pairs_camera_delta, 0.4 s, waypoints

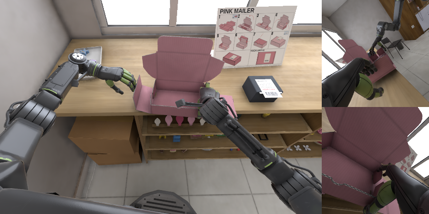R 175 -13 667, 6 37 93, 21 -91 35, 96, tips 15 -13 121, 21 110 120, 3 128 113, -12 110 120, -28 107 100. L -155 -76 687, 48 58 66, -87 21 45, 51, tips 15 -14 124, 21 -80 125, 4 -80 125, -13 -81 122, -28 -83 110. Base. Head 8 53. Camera 1370, 0 -60 -80

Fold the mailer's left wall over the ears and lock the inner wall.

R: position x=+1 y=+10 z=+9 rotation rx=-3.4 ry=-0.6 rz=+0.4 thumb thumb_x=+0 thumb_y=+0 thumb_z=+0 index index_x=+0 index_y=+0 index_z=+0 middle middle_x=+1 middle_y=-13 middle_z=+7 ring ring_x=+0 ring_y=+1 ring_z=+0 | L: position x=+32 y=+2 z=-1 rotation rx=+0.0 ry=+1.9 rz=-2.5 grip=-1 thumb thumb_x=+0 thumb_y=+0 thumb_z=+0 index index_x=+0 index_y=+0 index_z=+0 middle middle_x=+0 middle_y=+0 middle_z=+0 ring ring_x=+0 ring_y=+0 ring_z=+0 little little_x=+0 little_y=+0 little_z=+0 | base forward=+0 left=+0 turn_left=+0.0 | head pan=+0.1 tilt=-0.1
